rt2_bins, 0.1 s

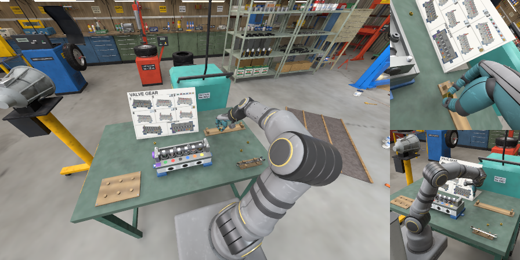R 483 -120 164, 0 0 -100, 89 46 0, 2, tips 13 28 104, 14 48 105, 5 38 53. Base. Camera 19 138 652, 70 -18 -70, -24 -97 0

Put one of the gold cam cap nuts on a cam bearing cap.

0 125 141 128 128 126 132 254 128 128 128 128 128 128 128 128 128 128 128 128
